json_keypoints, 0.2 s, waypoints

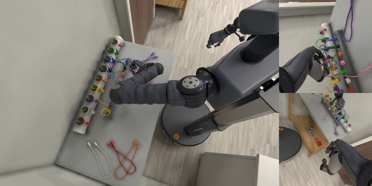R 308 -279 139, 0 0 -100, 34 94 0, 12, tips 18 28 107, 18 66 108, 6 44 74, -10 41 66, -21 39 60. L 462 315 161, 21 79 -58, -97 25 0, 0, tips 18 -36 105, 18 -57 107, 7 -45 63, -10 -42 56, -22 -41 51. Base. Camera -9 483 1106, 30 -13 -94, -54 -84 -5
{"right": {"points": [307.9, -279.0, 259.4, 302.8, -294.1, 139.5, 313.6, -264.5, 139.4], "thumb": [17.8, 28.1, 106.7], "index": [17.9, 65.5, 108.2], "middle": [5.9, 43.8, 74.3], "ring": [-9.8, 40.7, 66.0], "little": [-21.4, 38.7, 59.6]}, "left": {"points": [437.9, 220.3, 230.0, 452.7, 317.7, 160.8, 472.2, 312.6, 160.8], "thumb": [17.7, -35.8, 105.0], "index": [18.5, -57.3, 107.5], "middle": [6.7, -44.7, 63.0], "ring": [-10.0, -42.3, 56.2], "little": [-21.6, -41.3, 51.0]}, "base": [0.0, 0.0, 0.000]}

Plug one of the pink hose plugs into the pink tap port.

{"right": {"points": [307.9, -279.1, 259.4, 302.8, -294.2, 139.5, 313.6, -264.7, 139.4], "thumb": [17.8, 27.9, 106.7], "index": [17.9, 65.6, 108.1], "middle": [5.8, 43.8, 74.5], "ring": [-9.9, 40.8, 65.5], "little": [-21.2, 38.7, 59.6]}, "left": {"points": [442.0, 226.9, 211.5, 463.9, 333.2, 159.4, 483.0, 327.4, 159.4], "thumb": [19.9, -52.2, 95.7], "index": [22.0, -40.9, 96.6], "middle": [6.7, -44.4, 63.4], "ring": [-10.2, -41.7, 56.5], "little": [-21.0, -40.7, 51.5]}}
